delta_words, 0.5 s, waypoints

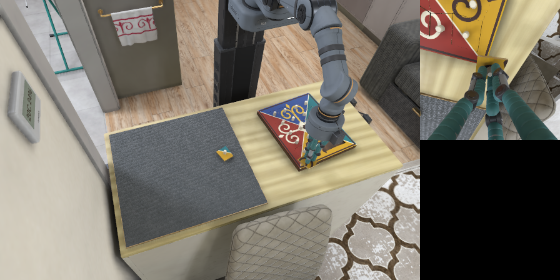R 343 834 538, 0 100 -10, 100 -1 -9, 11. Base. Camera 921, 0 81 59, 100 0 0

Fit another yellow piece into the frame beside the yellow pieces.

R right 50 away 50 tipaway 4 cw 42 tipleft 1 close 11 B500500500
